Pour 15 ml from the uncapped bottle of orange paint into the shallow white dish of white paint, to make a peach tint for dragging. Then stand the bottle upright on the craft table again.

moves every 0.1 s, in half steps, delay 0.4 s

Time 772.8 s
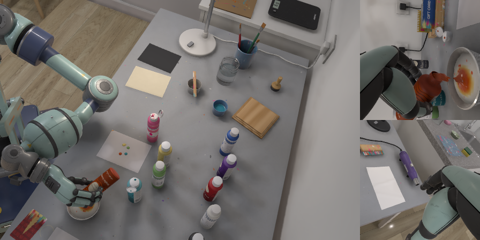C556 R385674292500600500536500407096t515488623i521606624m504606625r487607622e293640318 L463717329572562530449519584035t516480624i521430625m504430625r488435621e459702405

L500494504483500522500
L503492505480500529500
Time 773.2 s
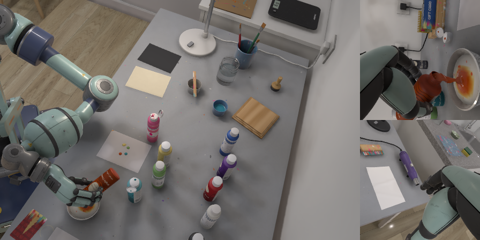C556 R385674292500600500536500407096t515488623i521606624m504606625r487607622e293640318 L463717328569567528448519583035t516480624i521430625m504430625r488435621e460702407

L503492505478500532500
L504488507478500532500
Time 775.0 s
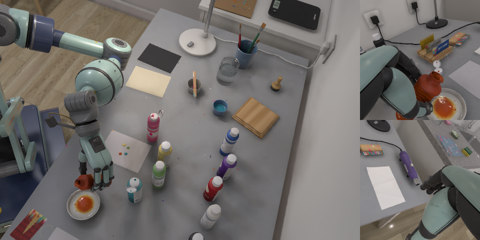C556 R385674292500600500536500407096t515488623i521606624m504606625r487607622e293640318 L462709334477589460427512568035t516480624i521430625m504430625r488435621e467699450

L490502541473488526500
L491504538472490524500
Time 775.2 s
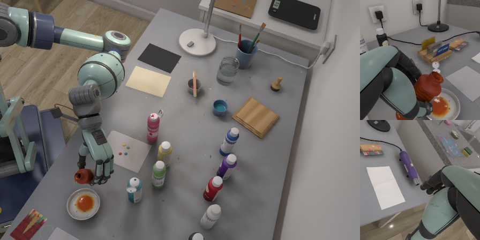C556 R385674292500600500536500407096t515488623i521606624m504606625r487607622e293640318 L460709338470582451424510564035t516480624i521430625m504430625r488435621e464702457

L490510534472490524500
L491520531474492523500
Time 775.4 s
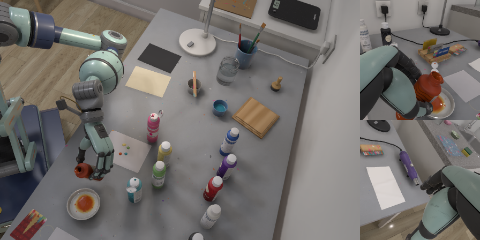C556 R385674292500600500536500407096t515488623i521606624m504606625r487607622e293640318 L459709342464573442420508559035t516480624i521430625m504430625r488435621e458710463

L492538526480494517500
L494550520487494510500
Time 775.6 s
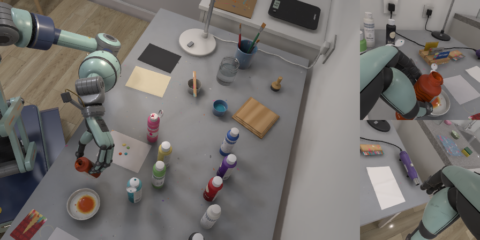C556 R385674292500600500536500407096t515488623i521606624m504606625r487607622e293640318 L458709346461563433417506555035t516480624i521430625m504430625r488435621e451719468

L496542512494496506500
L499524505
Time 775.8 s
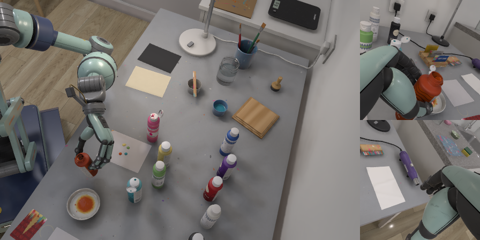C556 R385674292500600500536500407096t515488623i521606624m504606625r487607622e293640318 L457711349458553426415504552035t516480624i521430625m504430625r488435621e443726472

hold
hold
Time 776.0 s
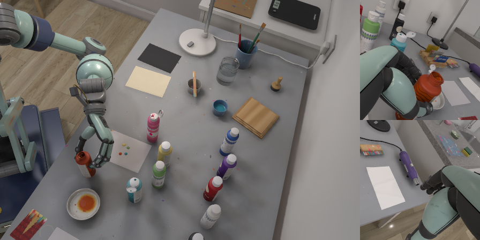C556 R385674292500600500536500407096t515488623i521606624m504606625r487607622e293640318 L457716351458547423413503550035t516480624i521430625m504430625r488435621e436730475

hold
hold
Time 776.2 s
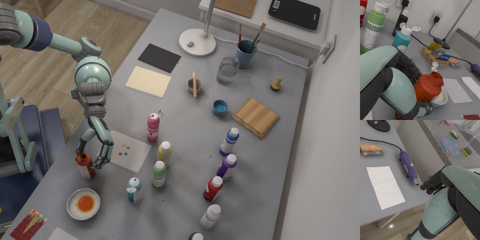C556 R385674292500600500536500407096t515488623i521606624m504606625r487607622e293640318 L457719351458546422413503549035t516480624i521430625m504430625r488435621e434732476

hold
R499498503 L498504504
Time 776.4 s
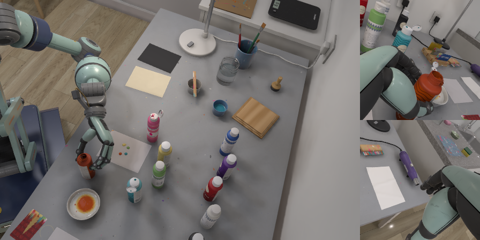C556 R385674292500600500536500407096t515488623i521606624m504606625r487607622e293640318 L457719351458546422413503549034t517480624i521430625m504430625r488435621e434731476

Lt499482496i500513497m500505498
hold
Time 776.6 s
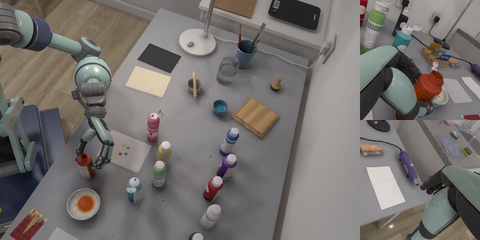C556 R385674292500600500536500407096t515488623i521606624m504606625r487607622e293640318 L457719351458546422413503549034t517480624i521430625m504430625r488435621e434731476

hold
hold
